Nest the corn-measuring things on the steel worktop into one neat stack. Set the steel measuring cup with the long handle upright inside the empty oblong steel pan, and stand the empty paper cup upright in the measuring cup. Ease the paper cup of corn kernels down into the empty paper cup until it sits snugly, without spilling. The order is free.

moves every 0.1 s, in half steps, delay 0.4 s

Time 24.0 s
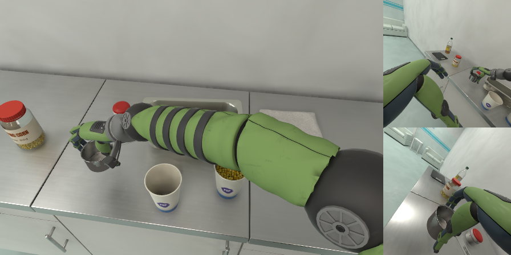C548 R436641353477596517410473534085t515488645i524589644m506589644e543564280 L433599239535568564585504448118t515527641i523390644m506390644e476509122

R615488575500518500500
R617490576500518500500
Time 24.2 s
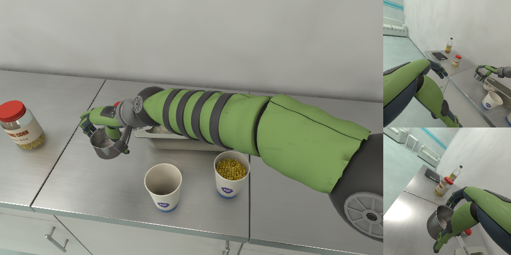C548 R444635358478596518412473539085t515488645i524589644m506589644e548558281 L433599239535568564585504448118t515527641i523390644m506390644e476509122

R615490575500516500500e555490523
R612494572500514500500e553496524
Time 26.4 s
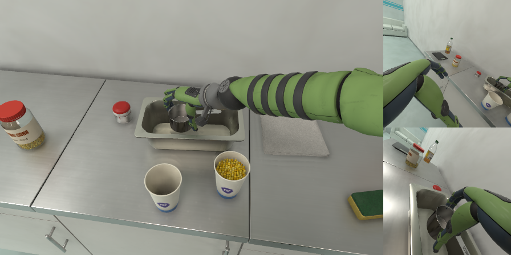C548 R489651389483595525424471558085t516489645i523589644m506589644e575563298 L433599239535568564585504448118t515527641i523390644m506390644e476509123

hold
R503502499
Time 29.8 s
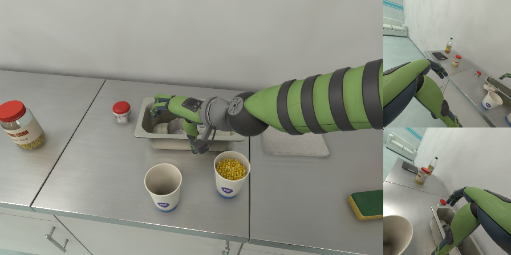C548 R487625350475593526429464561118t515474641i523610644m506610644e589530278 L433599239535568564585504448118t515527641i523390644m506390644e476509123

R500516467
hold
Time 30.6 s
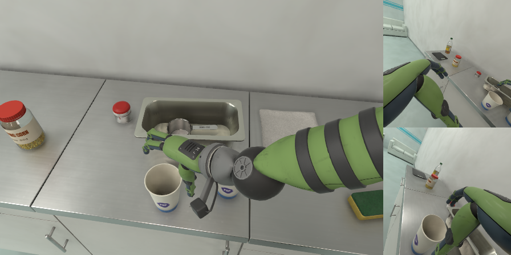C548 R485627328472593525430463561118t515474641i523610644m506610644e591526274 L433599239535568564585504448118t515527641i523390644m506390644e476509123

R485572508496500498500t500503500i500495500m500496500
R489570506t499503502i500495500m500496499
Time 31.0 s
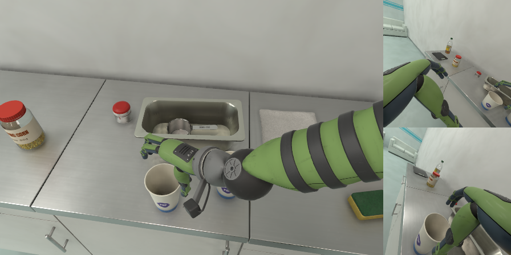C548 R482635329474594523430465562107t516483643i523605644m506605644e586531278 L433599239535568564585504448118t515527641i523390644m506390644e476509123

R503520499i500495500m500495500
Ri500495500m500495500
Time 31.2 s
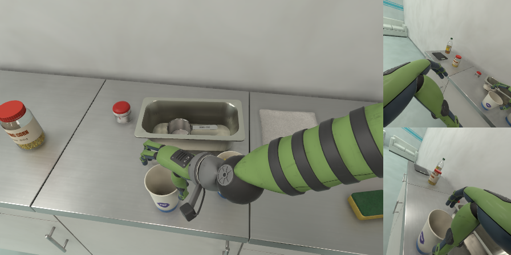C548 R481641330474594522430466562103t515484644i523601644m506602644e584535282 L433599239535568564585504448118t515527641i523390644m506390644e476509123

Rt500503499i500495500m500495500
Rt500505499i500495500m500495500
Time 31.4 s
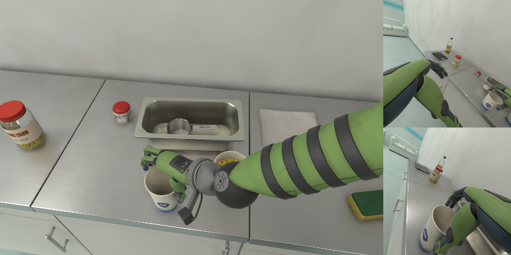C548 R480645330474594522430466562098t515486644i523599644m506600644e583537283 L433599239535568564585504448118t515527641i523390644m506390644e476509123

R501498498i500495500m500495500
Ri500495500m500495500
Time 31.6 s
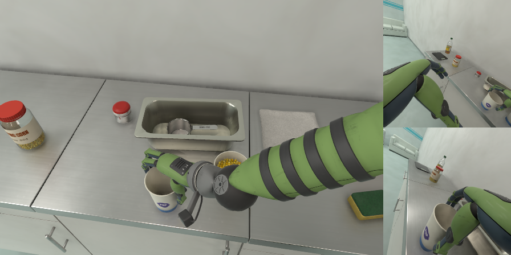C548 R480646330474594522430466562095t515486644i523595644m506596644e583538285 L433599239535568564585504448118t515527641i523390644m506390644e476509123

Rt500502498i500495500m500495500
R503494499t500504502i500497500m500499500
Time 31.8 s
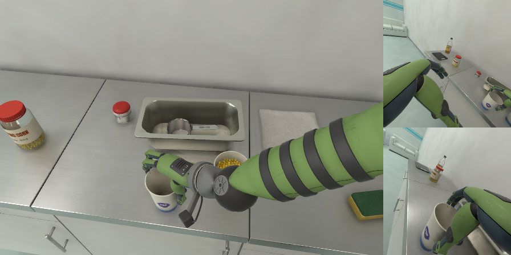C548 R480646330474594522430466562089t515489644i523592644m506593644e583539285 L433599239535568564585504448118t515527641i523390644m506390644e476509123

R502478501t500507505i500494500m500497499
R502456501
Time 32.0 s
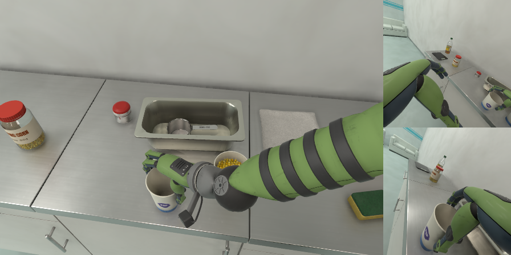C548 R480646330474594522430466562092t515485644i523592644m506592644e582539285 L433599239535568564585504448118t515527641i523390644m506390644e476509123

R503428508
R504404520i499497500m500498500e514450456
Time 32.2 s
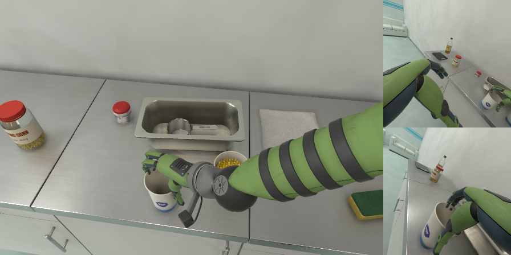C548 R480646330474594522430466562093t515484642i523593644m506593644e582538284 L433599239535568564585504448118t515527641i523390644m506390644e476509123

R507394536e515452454
R511394556e509458456
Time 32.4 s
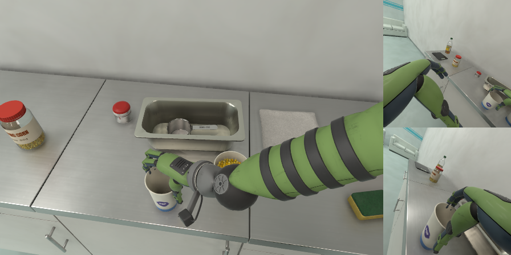C548 R480644330474594522430466562087t515488646i523590644m506591643e583537283 L433599239535568564585504448118t515527641i523390644m506390644e476509123

R514408579501498498500
R517422596
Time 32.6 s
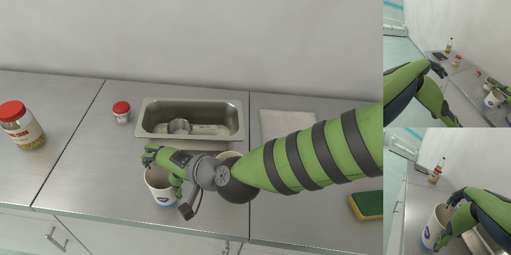C548 R481636332474594522430466562086t515489646i523589644m506590643e584532279 L433599239535568564585504448118t515527641i523390644m506390644e476509123

R518444610502498501500t500502499
R520464618
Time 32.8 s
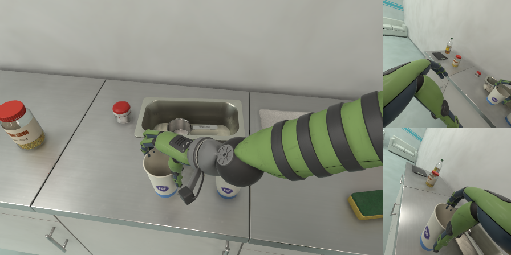C548 R481629334474594522430466562086t515489646i523589644m506590643e585530277 L433599239535568564585504448118t515527641i523390644m506390644e476509123

R522480625502498501500
R522490625
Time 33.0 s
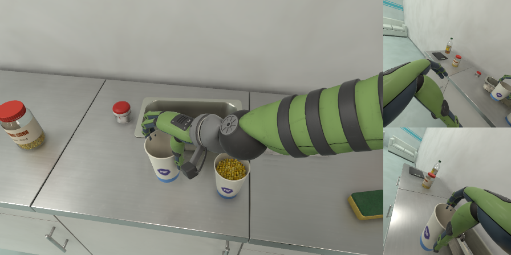C548 R482621342474594522429466562085t515489646i523589644m506590643e585527274 L433599239535568564585505448118t515527641i523390644m506390644e476509123

R522496625
R521504620502498501500
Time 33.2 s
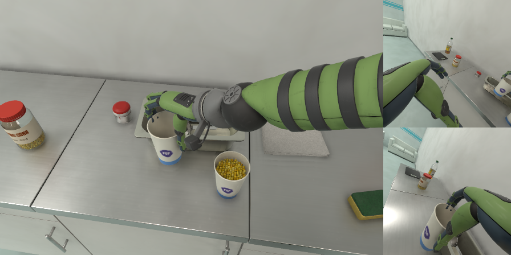C548 R484616354474594522429466561088t515487645i523590644m506590644e583528274 L433599239535568564585505448118t515527641i523390644m506390644e476509123

R519528606
R515552586
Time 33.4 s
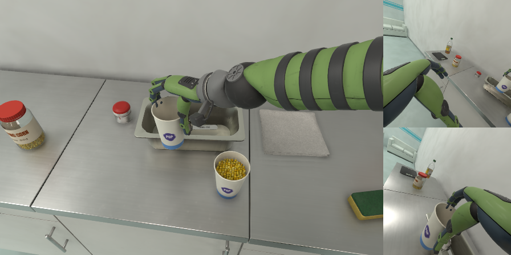C548 R486615366474594522428466561088t515487644i523590644m506591644e580532277 L433599239535568564585505448118t515527641i523390644m506390644e476509123

R510564555
R507558528
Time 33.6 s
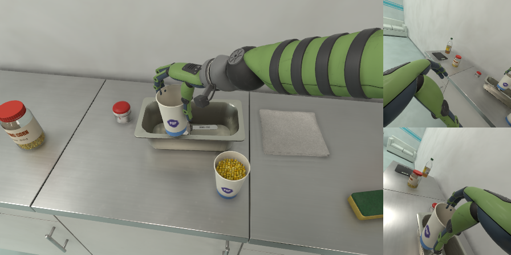C548 R487615376474594522428466560088t515488644i523590644m506591644e577537282 L433599239535568564585505448118t515527641i523390644m506390644e476509123

R505536509
hold
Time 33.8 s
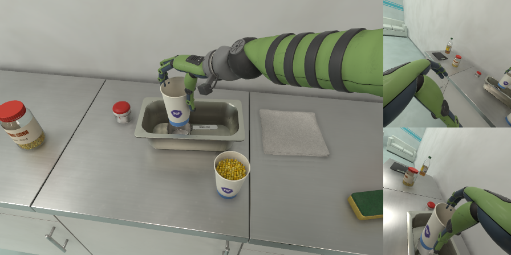C548 R489619385474594522428466560087t515488644i523590644m506591644e576544287 L433599239535568564585505448118t515527641i523390644m506390644e476509123

R501502498502500501500
hold
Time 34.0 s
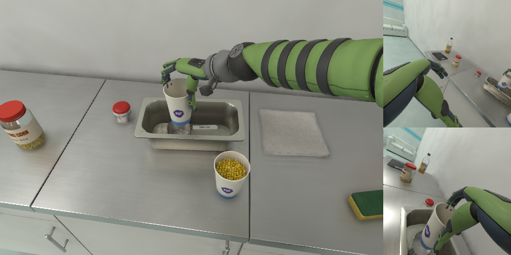C548 R489625388474594522428466560087t515488644i523590644m506590644e576549290 L433599239535568564585504448118t515527641i523390644m506390644e476509123

hold
R497510497
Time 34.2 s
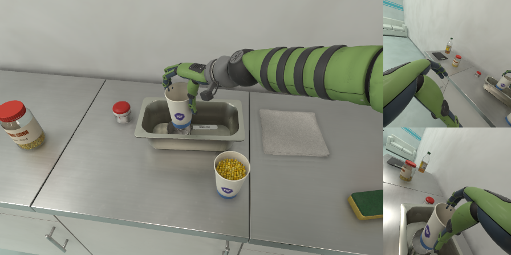C548 R489627389474594522428466560087t515488644i523590644m506590644e577550291 L433599239535568564585505448118t515527641i523390644m506390644e476509123

R494526495
R492548494
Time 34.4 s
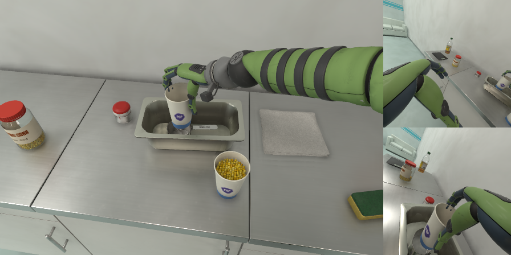C548 R489627389473594522428465560086t515488644i523589644m506590644e577550291 L433599239535568564585504448118t515527641i523390644m506390644e476509123

R495560496502500501500
R498564495
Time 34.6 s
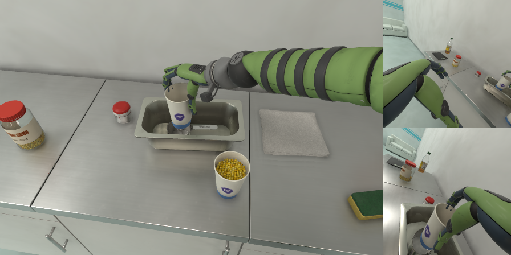C548 R489627389473594522428465560086t515488644i523589644m506590644e577550291 L433599239535568564585504448118t515527641i523390644m506390644e476509123

R502558496
R501546498
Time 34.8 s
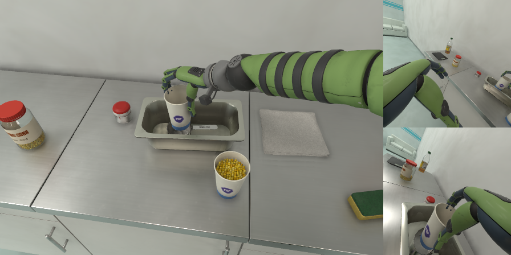C548 R488631388473594522428465560086t515488644i523589644m506590644e577552293 L433599239535568564585504448118t515527641i523390644m506390644e476509123

R501530498
R501516498
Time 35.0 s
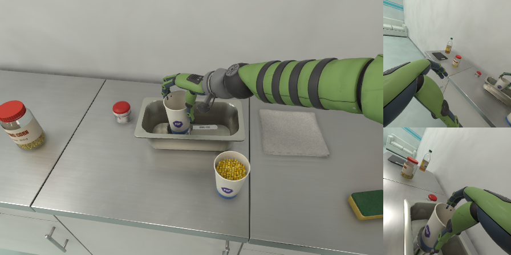C548 R488636388473594523428465560086t515488644i523589644m506590644e578554294 L433599239535568564585504448118t515527641i523390644m506390644e476509123

hold
hold
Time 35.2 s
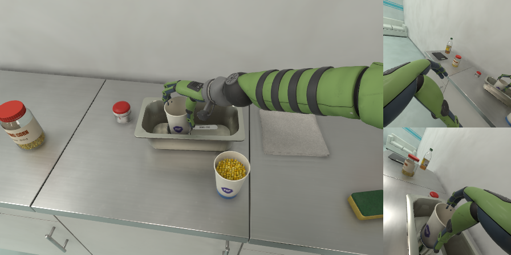C548 R488642388473594523428465560086t515489644i523589644m506590644e580559297 L433599239535568564585504448118t515527641i523390644m506390644e476509123

hold
Rt500501501i500499500
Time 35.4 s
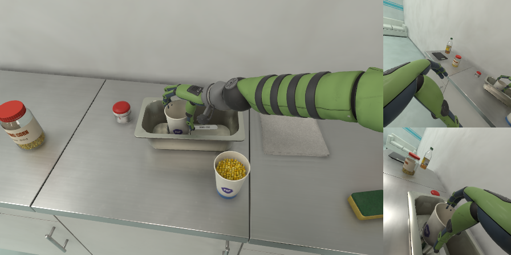C548 R488644388473594523428465559086t515489645i523589644m506590644e581561298 L433599239535568564585504448118t515527641i523390644m506390644e476509123

R501498498500502500500t500499500i500500501m500499500
Rt500498501i500501500m500501500
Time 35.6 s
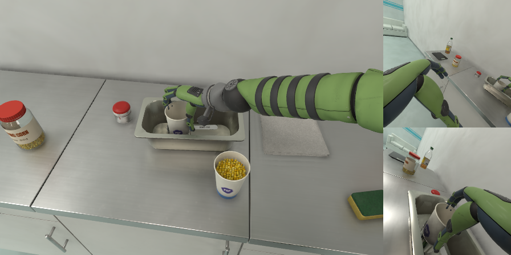C548 R488645388473594523428465559086t515489645i523589644m506590644e581561298 L433599239535568564585504448118t515527641i523390644m506390644e476509123

R501494498500504500500t500498498i500502500m500502500
R502480496t500498498i500503499m500504500
R505458494t500492498i500509500m500509500
R512432484500502500500t500488498i500515500m500514500
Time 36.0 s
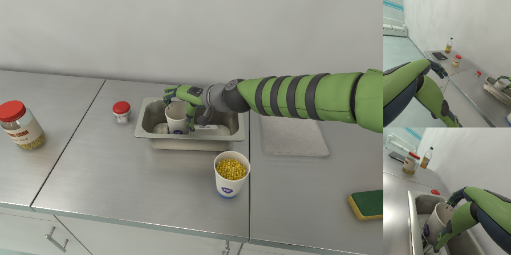C548 R488645388473594523428465560086t515488645i523590644m506590644e581561298 L433599239535568564585504448118t515527641i523390644m506390644e476509123

R523412469500506500500t501485496i500519500m500517500
R541412444500510500500t500490497i500512500m500511500
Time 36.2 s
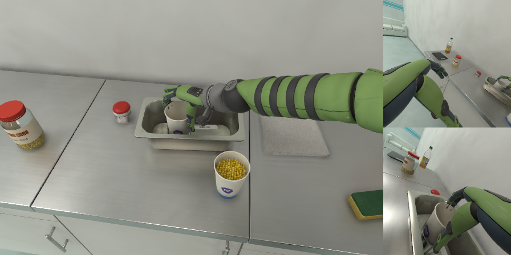C548 R488644388474594523429465561091t515486644i523592644m506592644e580560298 L433599239535568564585504448118t515527641i523390644m506390644e476509123

R560426422498512499500t500496499i500504500
R575454405498514499500
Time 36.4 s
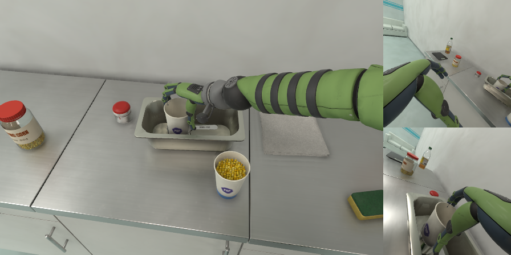C548 R488641388474594524429465561098t515483644i523596644m506597644e580558297 L433599239535568564585504448118t515527641i523390644m506390644e476509123

R581474397498514499500e598430455
R584490391498516499500
